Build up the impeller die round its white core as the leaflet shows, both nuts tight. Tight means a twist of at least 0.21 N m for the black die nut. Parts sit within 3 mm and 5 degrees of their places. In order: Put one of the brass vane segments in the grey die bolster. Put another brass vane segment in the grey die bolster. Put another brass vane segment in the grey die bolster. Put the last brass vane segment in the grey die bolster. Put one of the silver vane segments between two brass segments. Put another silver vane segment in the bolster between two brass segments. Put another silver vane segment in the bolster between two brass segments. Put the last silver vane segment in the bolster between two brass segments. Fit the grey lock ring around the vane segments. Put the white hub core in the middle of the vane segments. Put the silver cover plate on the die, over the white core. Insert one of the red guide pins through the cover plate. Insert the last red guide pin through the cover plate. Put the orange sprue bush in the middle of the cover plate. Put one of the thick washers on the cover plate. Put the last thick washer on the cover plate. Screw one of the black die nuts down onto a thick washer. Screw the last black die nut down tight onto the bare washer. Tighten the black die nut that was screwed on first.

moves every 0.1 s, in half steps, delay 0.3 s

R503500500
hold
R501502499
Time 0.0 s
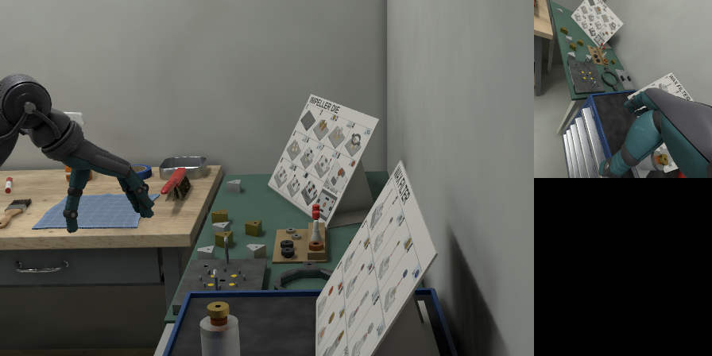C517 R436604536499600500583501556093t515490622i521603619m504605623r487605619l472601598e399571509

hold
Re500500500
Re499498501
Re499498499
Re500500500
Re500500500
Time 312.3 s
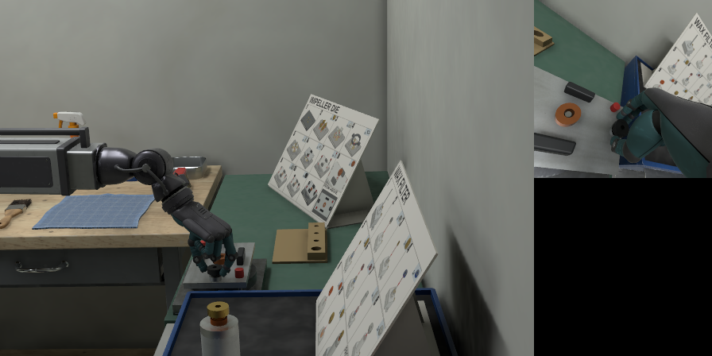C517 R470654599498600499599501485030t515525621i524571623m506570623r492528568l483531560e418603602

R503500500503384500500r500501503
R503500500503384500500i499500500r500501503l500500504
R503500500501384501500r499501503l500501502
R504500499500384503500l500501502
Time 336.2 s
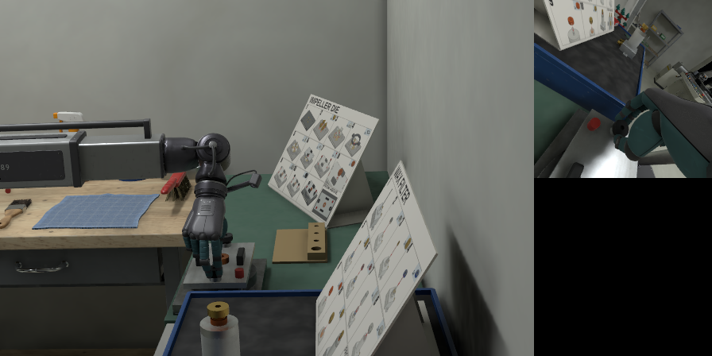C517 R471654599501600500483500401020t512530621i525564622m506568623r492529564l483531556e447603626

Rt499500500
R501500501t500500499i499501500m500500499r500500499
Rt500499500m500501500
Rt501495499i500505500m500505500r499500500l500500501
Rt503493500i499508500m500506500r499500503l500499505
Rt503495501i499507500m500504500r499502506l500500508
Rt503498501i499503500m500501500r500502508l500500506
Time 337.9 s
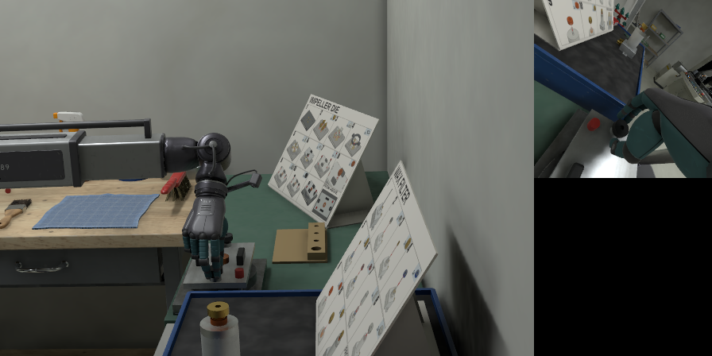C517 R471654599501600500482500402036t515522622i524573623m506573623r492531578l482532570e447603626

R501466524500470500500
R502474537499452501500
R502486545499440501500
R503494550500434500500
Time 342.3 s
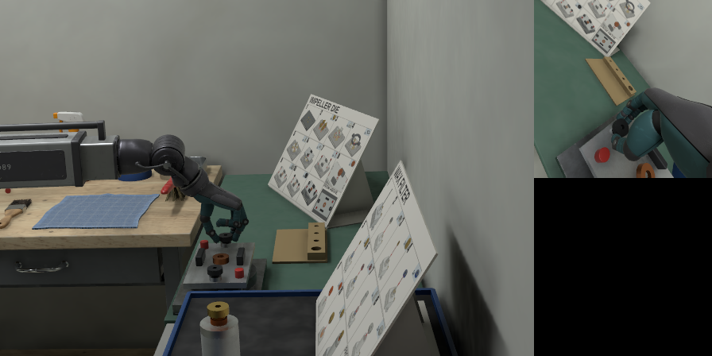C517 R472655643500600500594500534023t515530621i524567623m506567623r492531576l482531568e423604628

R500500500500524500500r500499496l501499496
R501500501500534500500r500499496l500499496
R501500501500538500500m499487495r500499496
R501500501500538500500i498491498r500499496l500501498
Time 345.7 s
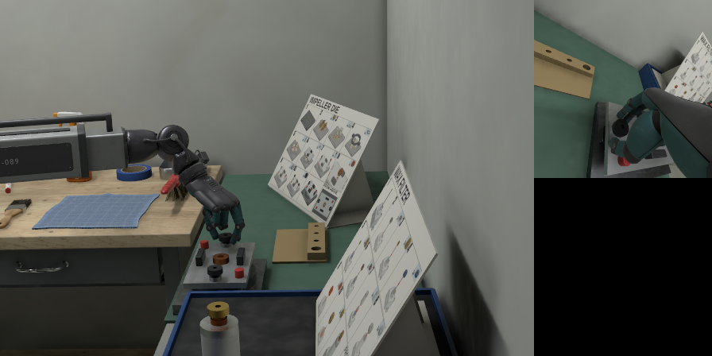C517 R472655644500600500585500448038t515522622i524575623m507575623r492529569l483531561e423604649

Rr500501503l500501502
hold
Rt500499500i500502500m500501500l500500503
Rt500497500i500503500m500503500
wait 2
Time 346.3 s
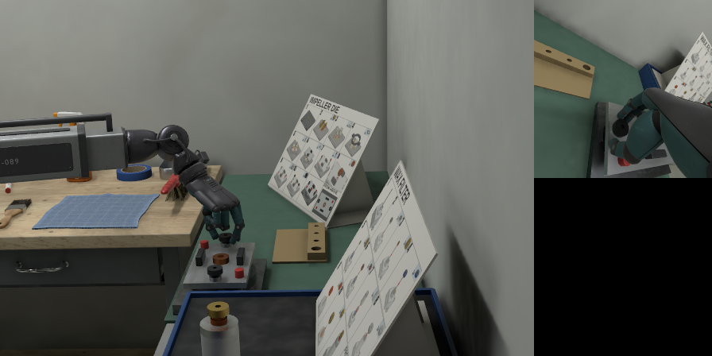C517 R472655644500600500585500448037t515522622i524573623m507573623r492531577l482532569e423604649

hold
R501486499
R501466499500498500500
R501454501500486500500
R501452501500470500500
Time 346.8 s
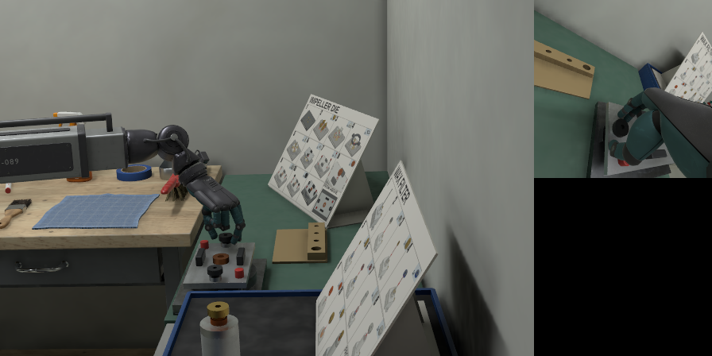C517 R472654644500600500585500448042t515519622i524576623m507576623r492531578l482532570e423603648

R501450499500454500500
R501450499500446500500
R501458499500452500500
R503470500500464500500
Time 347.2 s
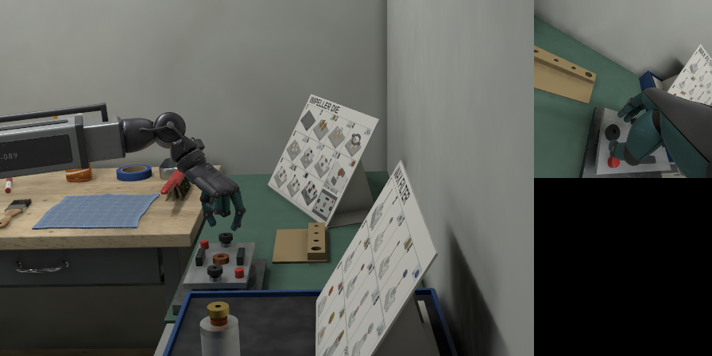C517 R472644644500600500593500462042t515519622i524576623m507576623r492531578l482532570e421594644

R503484500500482500500
R501494501500494500500
hold
hold
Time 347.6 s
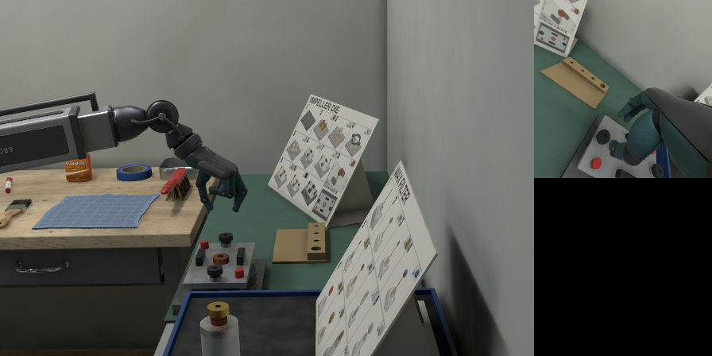C517 R473636643500600500600500493042t515519622i524576623m507576623r492531578l482532570e421588638

hold
hold
hold
hold
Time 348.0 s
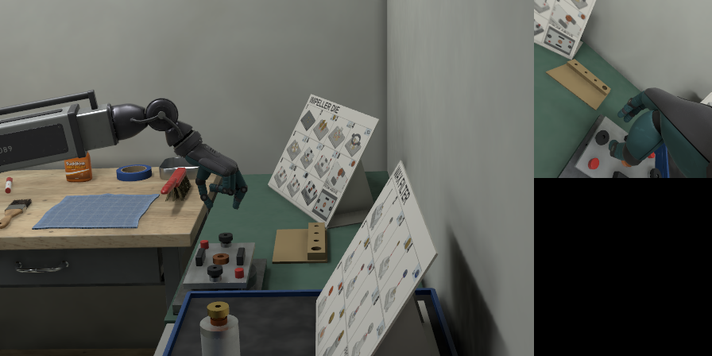C517 R472636644500600500600500495042t515519622i524576623m507576623r492531578l482532570e421588637

hold
hold
hold
hold
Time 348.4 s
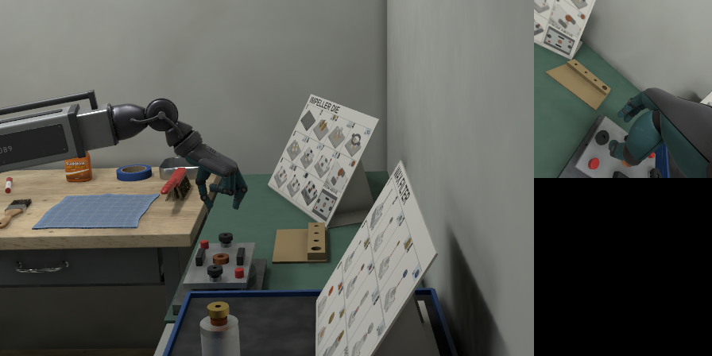C517 R472636644500600500600500494042t515519622i524576623m507576623r492531578l482532570e421588637

hold
hold
hold
hold
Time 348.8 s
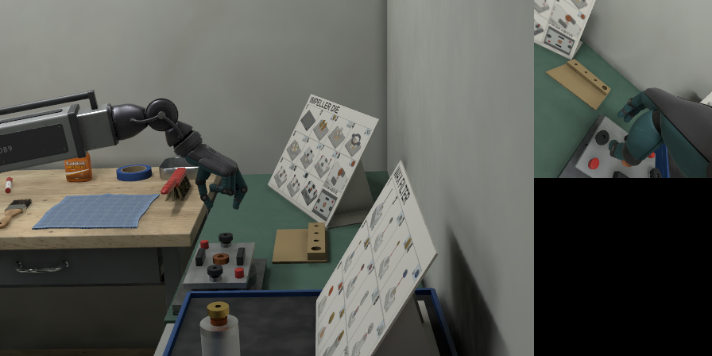C517 R472636644500600500600500494042t515519622i524576623m507576623r492531578l482532570e421588637

done
